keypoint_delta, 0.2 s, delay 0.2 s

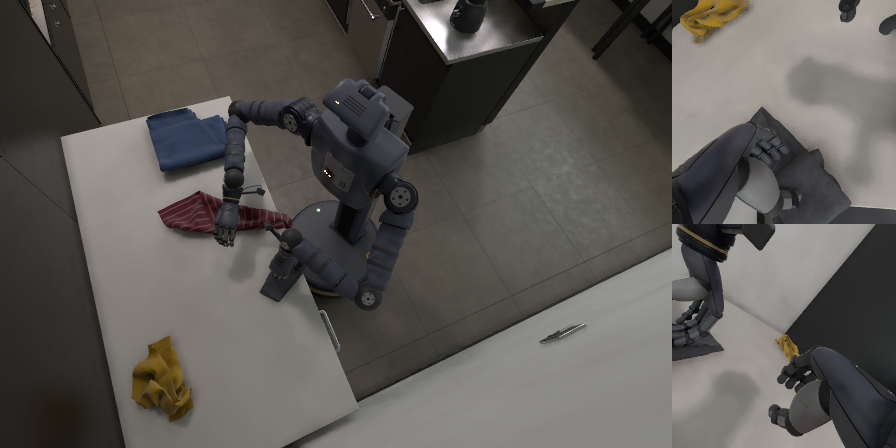R -228 1377 550, -4 86 -50, -8 -51 -86, 30, tips 15 24 124, 21 69 125, 4 69 125, -13 70 122, -28 72 109. L -34 1430 487, 25 92 30, 59 -39 71, 49, tips 15 -15 124, 21 -79 126, 4 -79 126, -12 -79 121, -27 -82 109. Base. Camera 2252, 10 90 42, 99 -11 0

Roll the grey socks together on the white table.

R500500500501502504500497496t500500500i500500500m500500500r500500500l500500500 L490517491509487511511496515t500500500i500501500m500501500r500500500l500500500 B500500500
